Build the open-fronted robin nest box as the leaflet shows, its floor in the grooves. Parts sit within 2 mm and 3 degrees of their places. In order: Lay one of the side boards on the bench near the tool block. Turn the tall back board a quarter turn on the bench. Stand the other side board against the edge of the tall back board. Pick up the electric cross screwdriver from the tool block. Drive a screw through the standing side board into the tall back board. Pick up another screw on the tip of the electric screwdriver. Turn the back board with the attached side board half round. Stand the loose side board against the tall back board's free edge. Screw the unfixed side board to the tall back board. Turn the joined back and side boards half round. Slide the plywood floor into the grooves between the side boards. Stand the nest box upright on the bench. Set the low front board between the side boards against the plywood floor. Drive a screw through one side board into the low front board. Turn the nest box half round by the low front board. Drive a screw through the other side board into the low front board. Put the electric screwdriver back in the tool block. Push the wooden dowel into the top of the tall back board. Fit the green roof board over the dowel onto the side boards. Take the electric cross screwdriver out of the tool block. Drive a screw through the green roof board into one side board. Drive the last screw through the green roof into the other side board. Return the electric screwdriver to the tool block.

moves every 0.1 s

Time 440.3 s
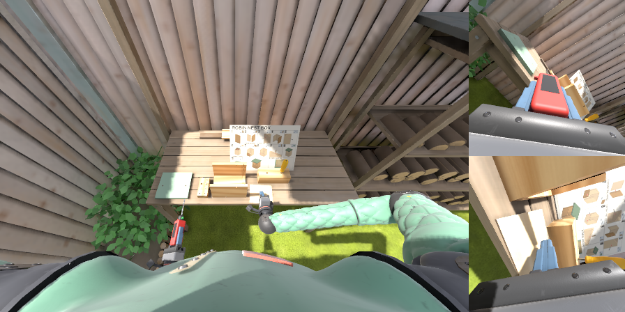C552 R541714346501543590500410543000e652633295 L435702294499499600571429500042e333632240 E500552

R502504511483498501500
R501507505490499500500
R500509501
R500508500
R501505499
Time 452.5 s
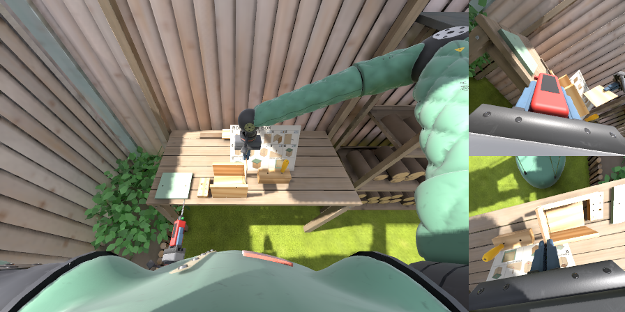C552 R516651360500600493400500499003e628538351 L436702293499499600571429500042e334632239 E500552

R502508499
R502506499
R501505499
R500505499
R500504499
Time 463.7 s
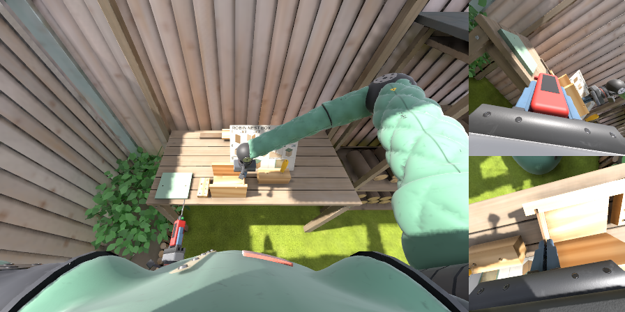C552 R515693361500600503400500499003e618565356 L435702294499499600571429500042e333632240 E500552

R501503498500497500500
hold
R501503498500497500500
hold
hold
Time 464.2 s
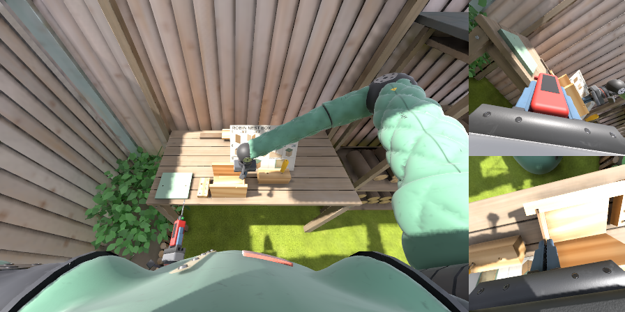C552 R515693361500600504400500497003e618565355 L436702294499499600571429500042e333632239 E500552

R501501498500500500500
R501501498500502500500
R501500498500503500500
R501502499
R501503499
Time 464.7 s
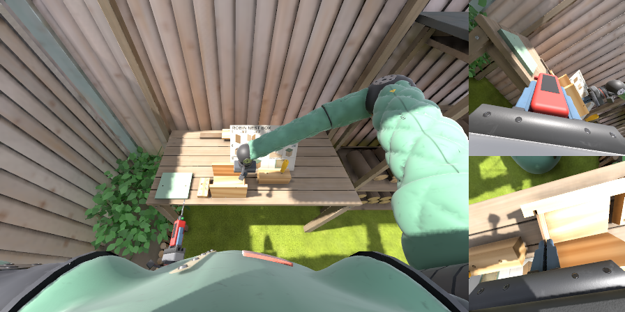C552 R515694360500600504400500500003e618566355 L436702293499499600571429500042e333632239 E500552

R501504499
hold
hold
hold
R501499499
hold
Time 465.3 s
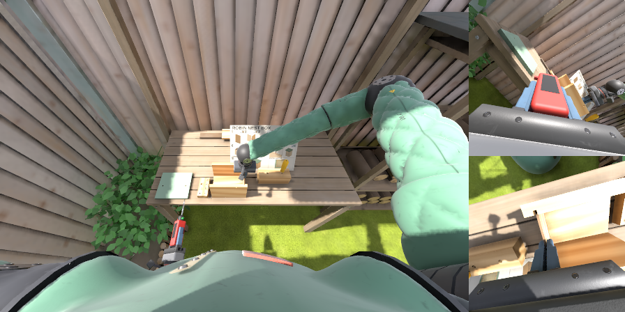C552 R515694360500600504400500500003e618566355 L436702294499499600571429500042e334632239 E500552

hold
hold
R501498499
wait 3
R501499499500500500527
R501501499
R501503499
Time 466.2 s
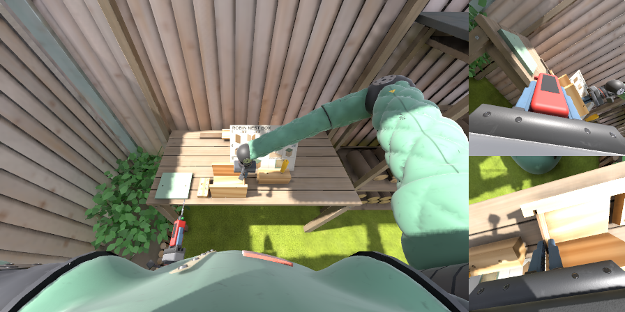C552 R515694360500600504400500500020e618567355 L436702293499499600571429500042e333632239 E500552

hold
hold
R501498498
R501494498
R501481499
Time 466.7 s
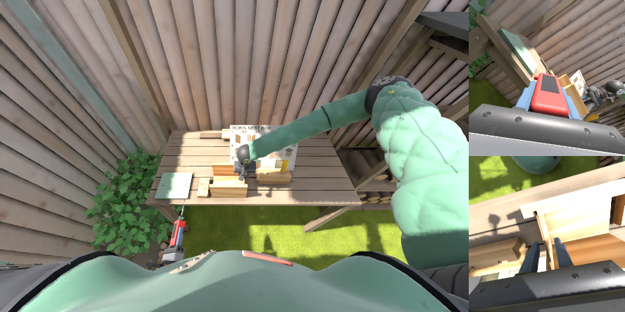C552 R515694360500600504400500500030e618567355 L436702293499499600571429500042e334632239 E500552

R500470499500502500520
R497469496500508500500
R494475493501515500500
R490485491501521499500
R488493490501524499500e487508505
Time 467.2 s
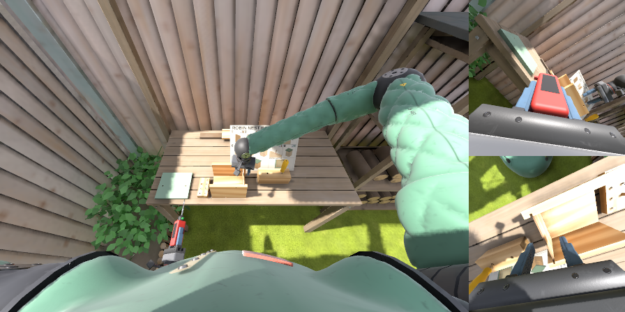C552 R512682358502600505402501520050e619562355 L436702293499499600571429500042e333632239 E500552

R487497489501524499500
R487497489501525498500
R487497488501525498500
R488497489501525499500
R489497489501525499500
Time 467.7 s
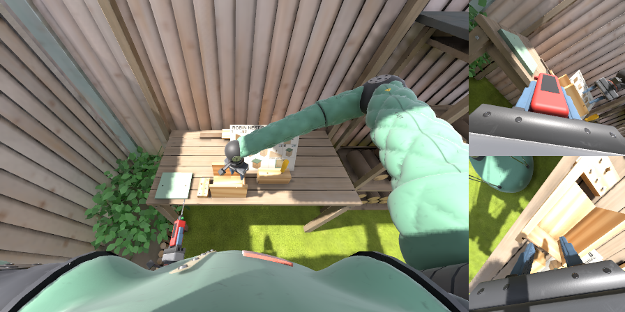C552 R505680353507600504421503561050e614568357 L436702293499499600571429500042e334632239 E500552

R488497489502525499500
R487497489502525499500e485511504
R487496489501525499500
R487496489501525499500
R488497488501525499500
